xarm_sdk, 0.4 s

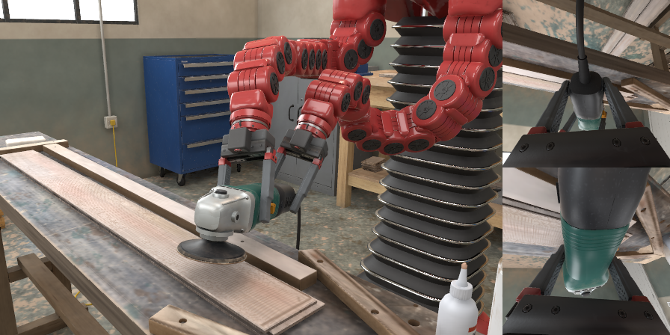R 806 136 87, 46 40 -80, -41 89 21, 66. L 667 78 63, 66 9 -75, -33 93 -18, 56. Camera 1233 645 355, -63 -72 -27, -75 66 0
right.set_servo_cartesian([805.6, 136.0, 86.9, 165.1, 34.5, -164.0])
right.set_gripper_position(697)
left.set_servo_cartesian([667.2, 77.8, 63.3, -166.3, 39.9, -151.8])
left.set_gripper_position(593)

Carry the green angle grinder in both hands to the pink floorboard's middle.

right.set_servo_cartesian([811.7, 94.3, 91.2, 164.5, 34.6, -170.3])
right.set_gripper_position(593)
left.set_servo_cartesian([667.8, 50.8, 64.9, -166.5, 39.7, -157.8])
left.set_gripper_position(488)
